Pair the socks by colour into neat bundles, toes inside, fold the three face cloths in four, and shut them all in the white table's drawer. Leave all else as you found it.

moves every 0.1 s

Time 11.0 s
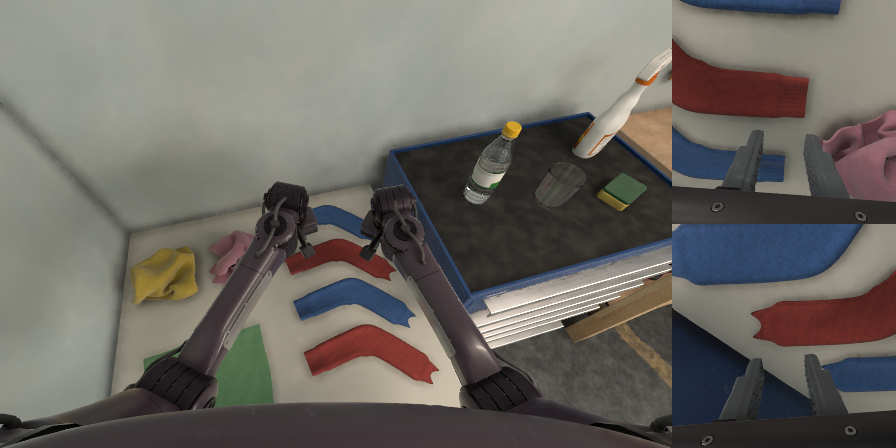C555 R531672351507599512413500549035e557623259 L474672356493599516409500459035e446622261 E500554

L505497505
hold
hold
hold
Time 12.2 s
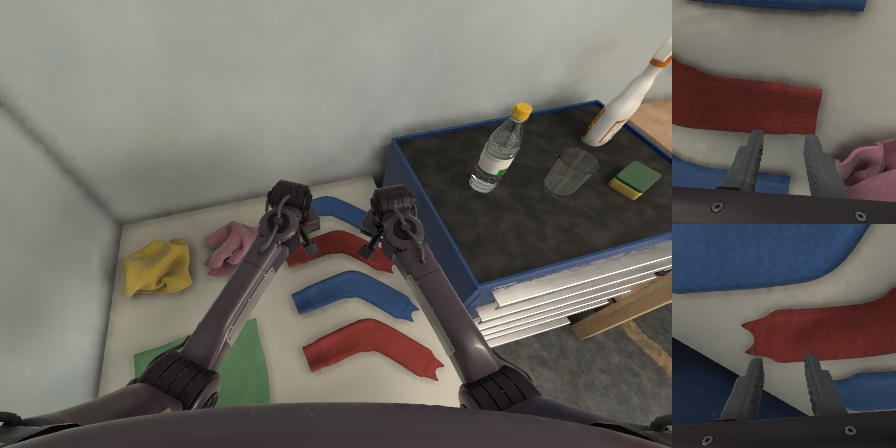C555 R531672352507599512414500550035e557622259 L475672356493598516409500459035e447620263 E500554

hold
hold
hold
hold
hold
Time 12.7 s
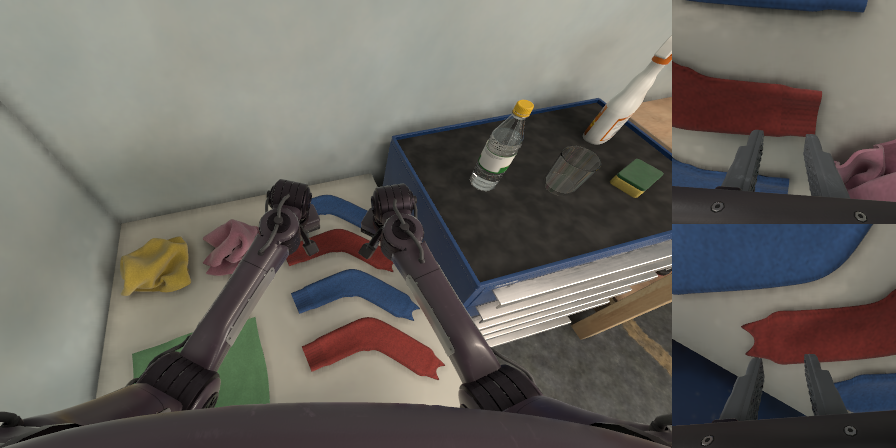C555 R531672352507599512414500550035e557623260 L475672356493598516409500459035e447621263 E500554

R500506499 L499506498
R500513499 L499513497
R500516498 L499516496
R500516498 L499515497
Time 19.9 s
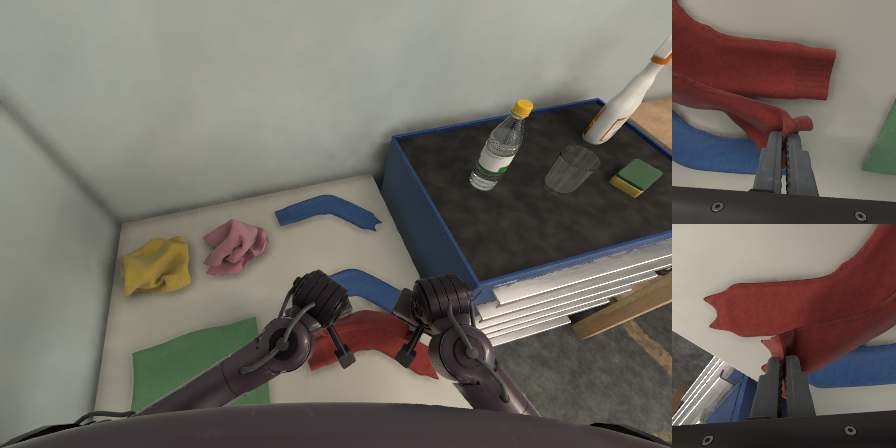C555 R543666299506599511413500550004e582619217 L492666302493598516409500459004e423623243 E500554

R505508481 L504508481
hold
hold
hold
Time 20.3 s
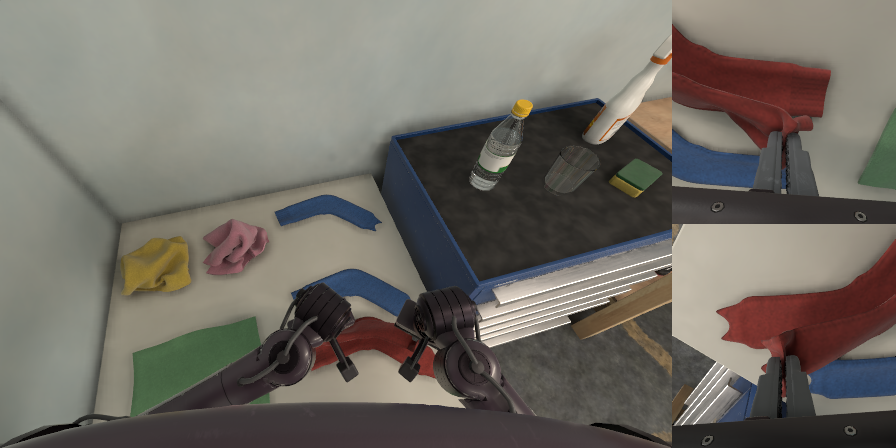C555 R543667297506599511413500550004e584617213 L492668299493598516409500458004e422623242 E500554

hold
L500499498
hold
R500500498
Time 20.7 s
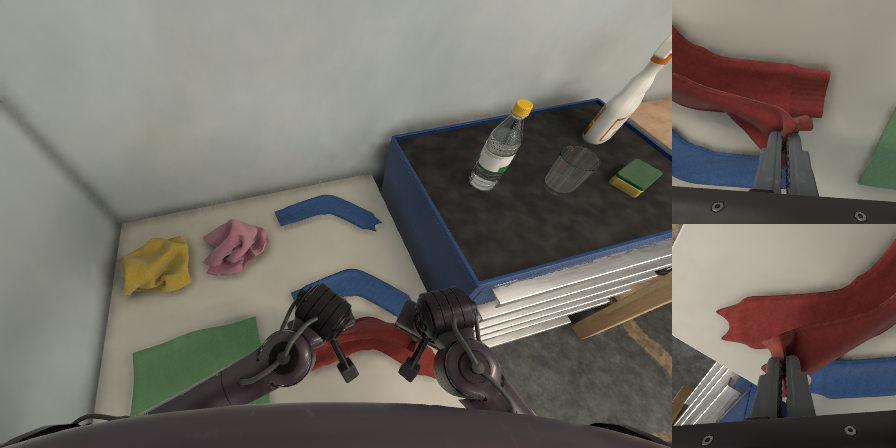C555 R543667297506599511413500550004e584617213 L492667299493598516409500459004e422623242 E500554

hold
hold
hold
R500506501 L500506501
R500513503 L500513503
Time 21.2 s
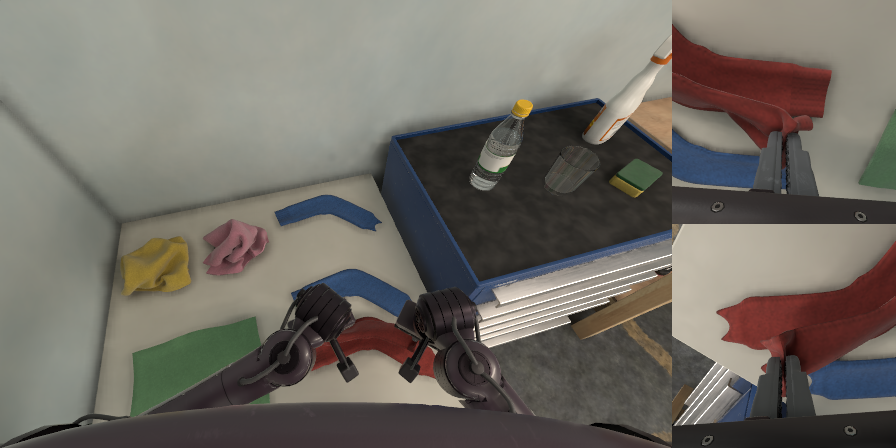C555 R544669297506599511413500550004e584617212 L492669300493598516409500459004e422623242 E500554

R500515502 L501515502
R500514499 L501514499
R501512494 L501513495
R502512490 L502512491
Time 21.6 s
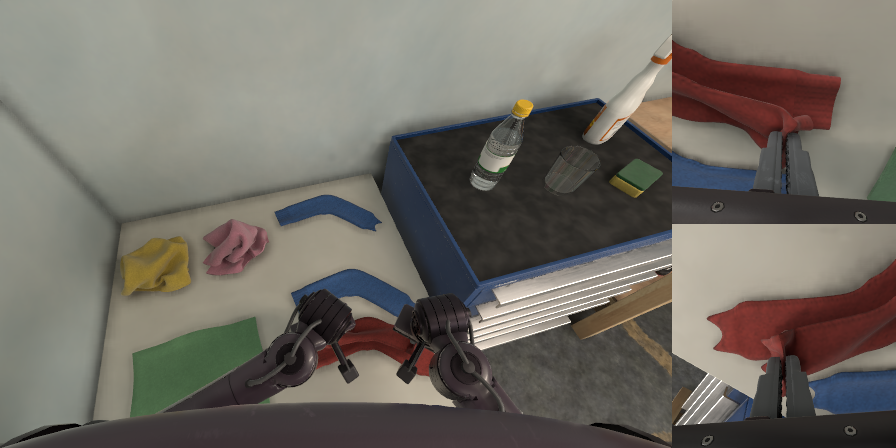C555 R544675296506599511413500550004e581618211 L493675299493599516409500459004e423623240 E500554

R503512489 L503512489
R503512490 L502512489
R502513490 L502512491
R501512491 L502512492
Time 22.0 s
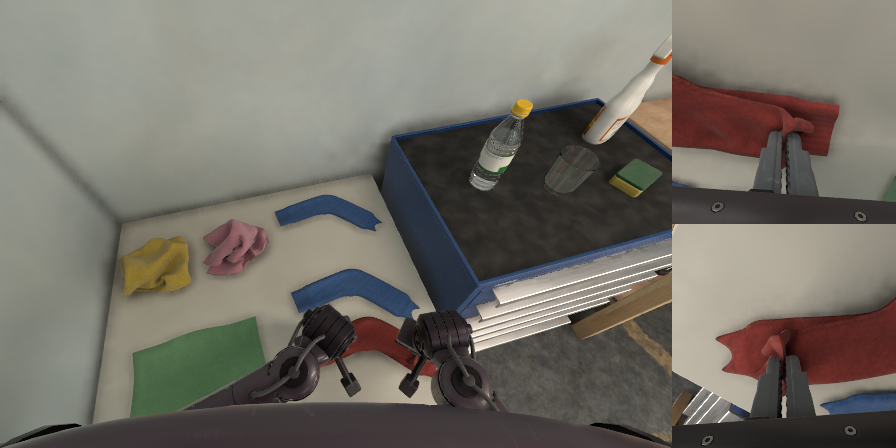C555 R545681292506599511413500550004e580616206 L494681296493598516409500458004e423623239 E500554

R501507495 L501507494
L500502497
hold
hold
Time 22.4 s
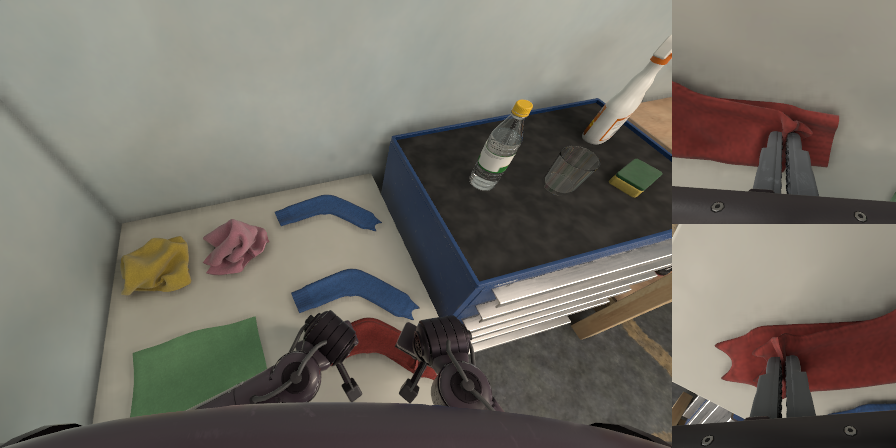C555 R546683291506599511413500550004e579616205 L494683294493598516409500459004e423623239 E500554

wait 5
R500500500
hold
hold
R500501499 L499501499
hold
R500500499501500500510 L499500499500500500510
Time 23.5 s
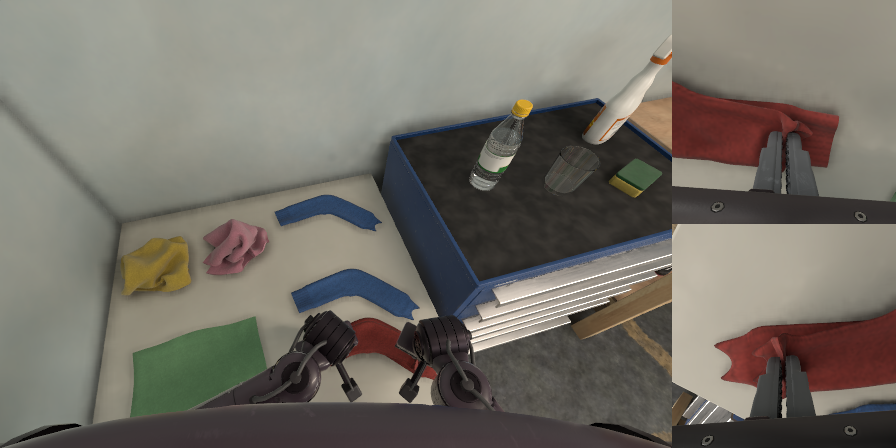C555 R546683292506599512413500550004e579616205 L494683294493598516409500459004e423623239 E500554

R501500499500500500508 L498500499500500500508
R502500498500500500512 L498501498500500501512
R502500498 L498500498
R501500498500500499508 L497500498500500500510
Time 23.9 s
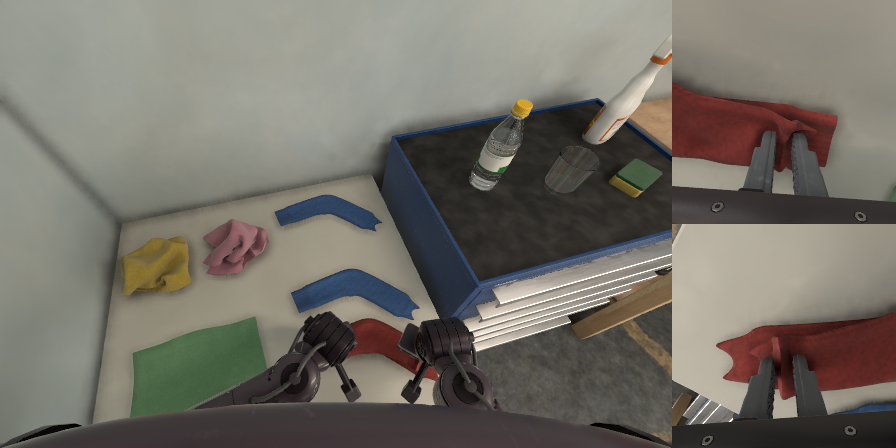C555 R546683291506599512413500550019e579615204 L494683294493598516409500459014e422623239 E500554

R501500498
R502500498500500500504 L498500499500500500505
R502500498 L497500499
R502501499500500500504 L497500498500500500504
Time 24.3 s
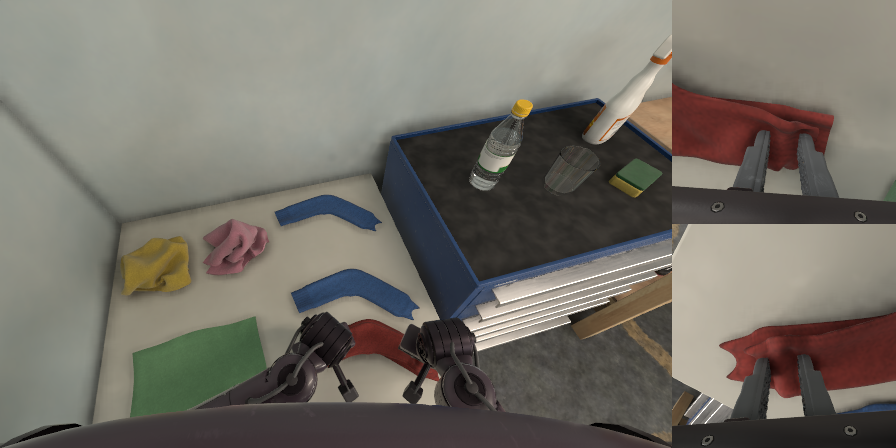C555 R547683291506599511413500550027e579615203 L493683294493598516409500459027e421623238 E500554

R502501498 L498500498
R501501498500500500504 L498500499501500500504
R502501498 L498500499
R502501498500500500504 L498500499500500500504
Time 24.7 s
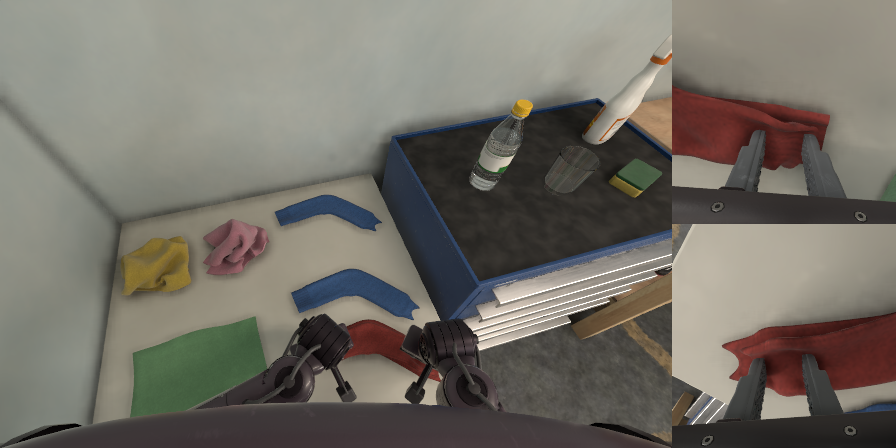C555 R548683290506599511413500550034e578615202 L492683293493598516409500459035e420623238 E500554

R502501498 L497501498
hold
L499500499
R501501499
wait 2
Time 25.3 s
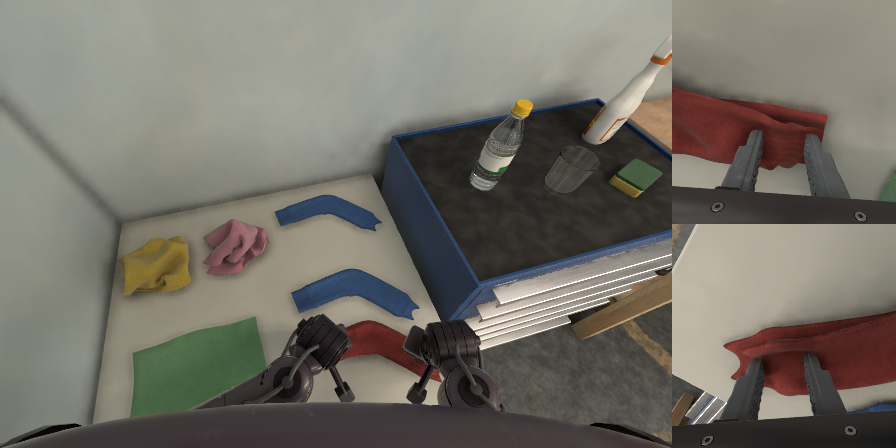C555 R549683290506599511413500550034e578614202 L491683293493598516409500459035e420622237 E500554

hold
R500489499 L499490499
R499478499501500499500 L499479499
R499476499 L500476500
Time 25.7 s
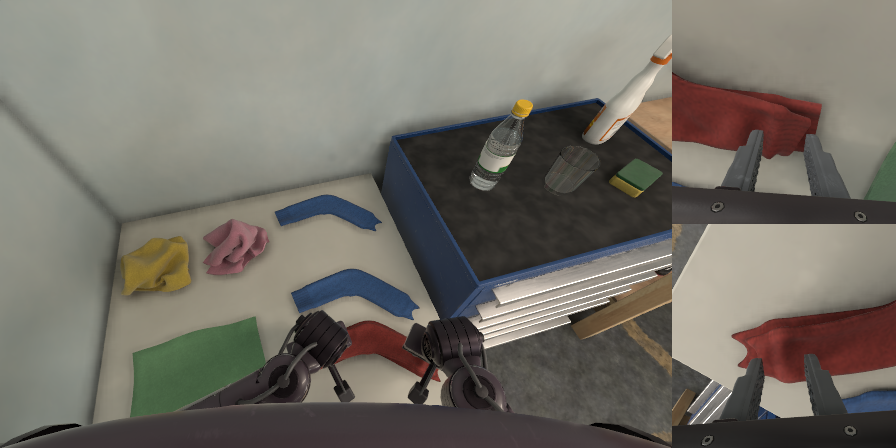C555 R548677290507599512413500550035e582614202 L491677293493598516409500459035e419622238 E500554

R499479500 L500478500
R498482504500501500500 L499482504
R496484510 L497485511
R492486523 L493486523
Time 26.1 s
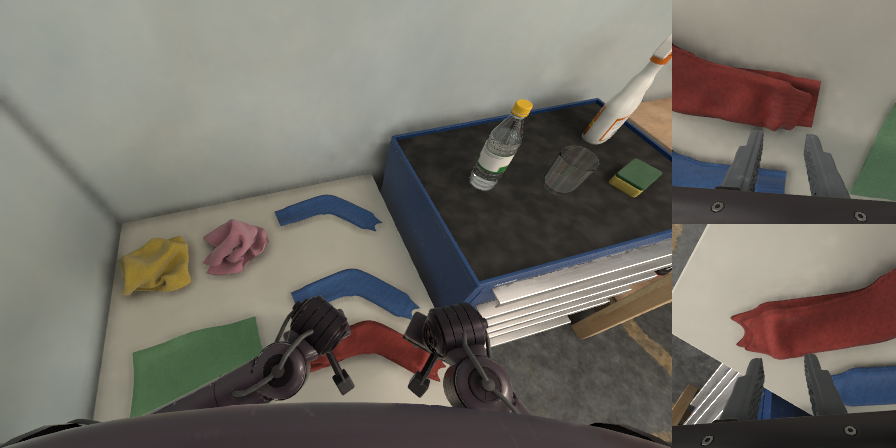C555 R547669293507599512414500550035e585614207 L490669297493598516409500459035e418622241 E500554

R490488535 L490487534
R488489544 L488490543
R486490548 L487491548
R486493547 L486493547
